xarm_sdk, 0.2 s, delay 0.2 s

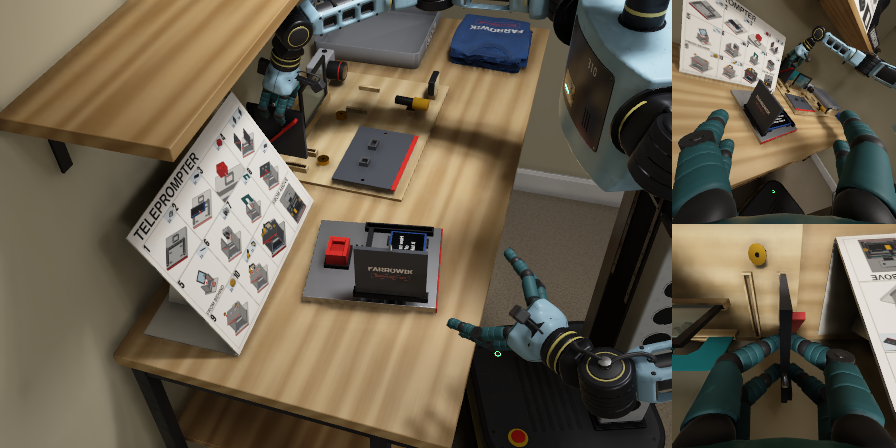R 654 -291 158, 25 -9 -96, 36 93 0, 1, tips 18 -8 130, 19 9 131, -19 9 131, -19 -8 130. L 313 292 214, 48 -85 -20, -68 -51 53, 112, tips 19 66 131, 19 -66 131, -19 -66 131, -19 66 131. Base. Camera 521 958 1024, 1 -72 -69, -100 3 -5
right.set_servo_cartesian([654.1, -290.8, 158.3, 179.7, 15.2, 158.8])
right.set_gripper_position(6)
right.move_thumb(18.5, -8.0, 130.0)
right.move_index(18.6, 9.0, 130.5)
right.move_middle(-18.6, 8.7, 130.6)
right.move_ring(-18.6, -8.5, 130.1)
left.set_servo_cartesian([313.1, 292.3, 214.2, 110.6, -55.4, 12.4])
left.set_gripper_position(850)
left.move_thumb(18.6, 66.0, 131.1)
left.move_index(18.6, -66.1, 131.0)
left.move_middle(-18.6, -66.1, 131.0)
left.move_ring(-18.6, 66.1, 131.1)
base.move(0.0, 0.0, 0.0)

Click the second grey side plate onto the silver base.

right.set_servo_cartesian([598.5, -245.5, 170.7, 179.9, 14.8, 161.3])
right.set_gripper_position(0)
right.move_thumb(18.5, 18.9, 111.8)
right.move_index(18.6, -30.4, 98.9)
right.move_middle(-18.6, -30.6, 99.1)
right.move_ring(-18.6, 29.6, 98.8)
left.set_servo_cartesian([313.0, 292.2, 214.3, 110.7, -55.5, 12.3])
left.move_thumb(18.6, 66.1, 131.0)
left.move_ring(-18.6, 66.1, 131.0)
